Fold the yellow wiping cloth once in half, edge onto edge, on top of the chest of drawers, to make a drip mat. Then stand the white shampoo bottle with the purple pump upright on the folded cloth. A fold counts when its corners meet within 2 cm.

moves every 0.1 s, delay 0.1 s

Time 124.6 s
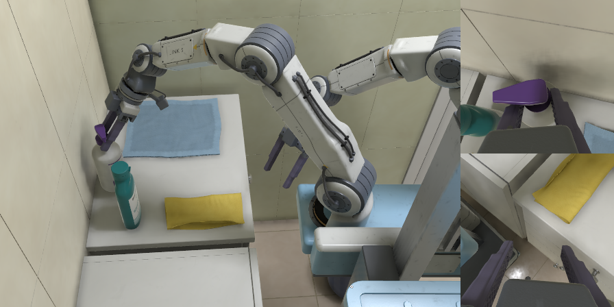C548 R529738452460587469439500579061e606639443 L423715460446581478463500593032e516636442

L566493489
L572494483
L573495478
L574496472
L573496469
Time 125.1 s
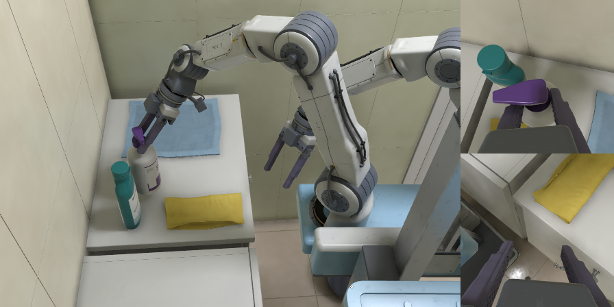C548 R529738452460587469439500579061e605639443 L450713454445581478463500593032e537623433

L571497468
L565498469
L558500472
L545505477
L532510484
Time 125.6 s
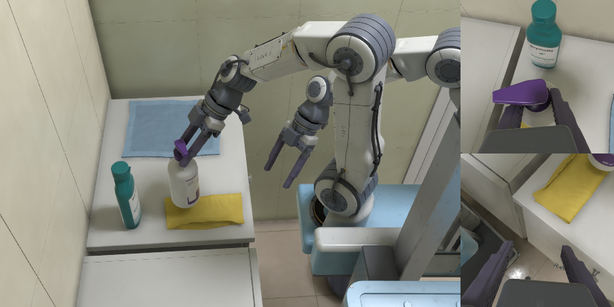C548 R529738452460587469439500579061e605639443 L472712444445581479463500593032e554619423

L518516491
L509518496
L504519501
L502518503
L501515505
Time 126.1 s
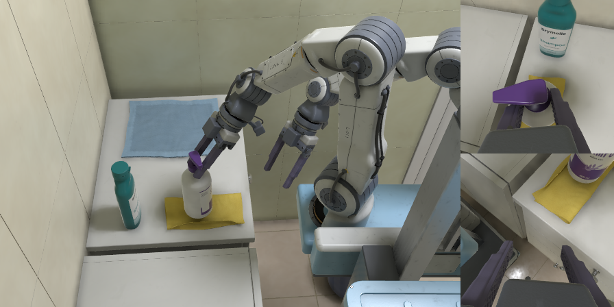C548 R529738452460587469439500579061e606639443 L478718441445581478463500593032e557619421

L500513504
L500508503
hold
hold
hold
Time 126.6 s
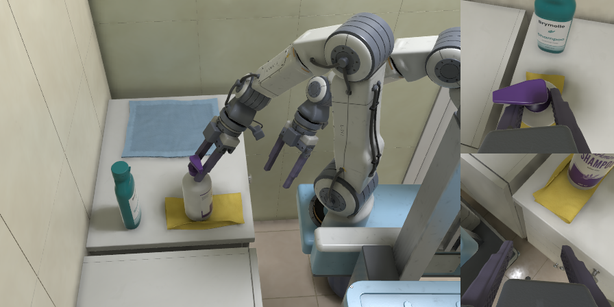C548 R529738452460587469439500579061e606639443 L478723443446581478463500593032e553619424

hold
L500500500
L500501500
hold
hold
hold
L500499500
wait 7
L500499500500500500538
L500500500
hold
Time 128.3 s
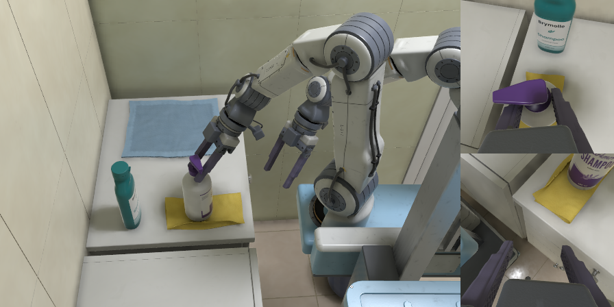C548 R529738452460587469439500579061e606639443 L478723443446581478463500593050e553619424

hold
L501501500
hold
hold
L505495502500500500503
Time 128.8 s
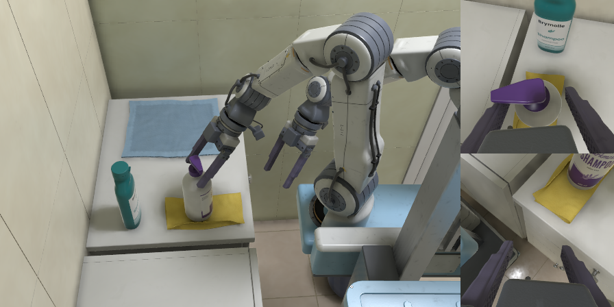C548 R529738452460587469439500579061e606639443 L478723443446581478463500593070e553619424

L512488505500500500506
L521477508501500499500
L528469511501500498500
L532462512503500493500
L535457513505500487500
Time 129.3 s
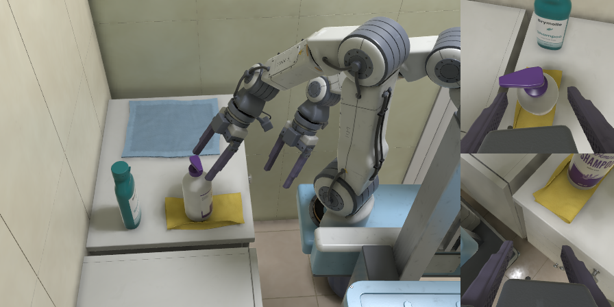C548 R529738452460587469439500579061e606639443 L484716445446581478463500593076e558619420

L533459513506500484500
L529465512506500485500
L521475509505501488500
hold
hold
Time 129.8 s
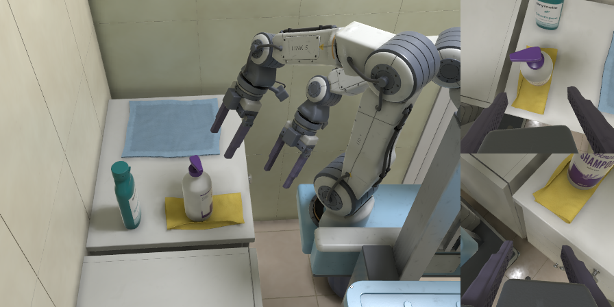C548 R529738452460587469439500579061e605639443 L495703449461591484463500593076e568619411

hold
hold
hold
hold
hold
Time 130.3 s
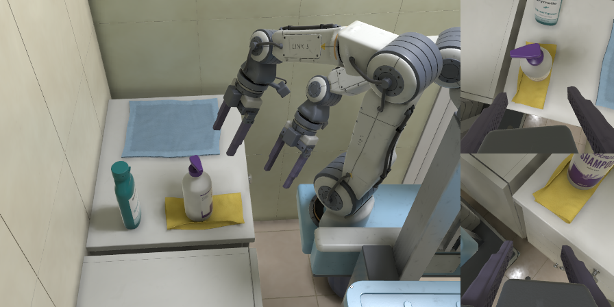C548 R529738452460587469439500579061e606639443 L496702449462592485463500593076e569619410

hold
hold
hold
hold
hold
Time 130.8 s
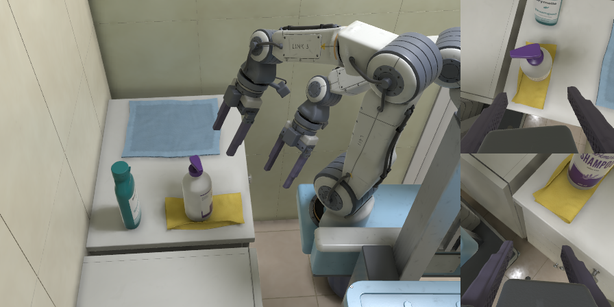C548 R529738452460587469439500579061e606639443 L496702449462591485463500593076e569619410

done
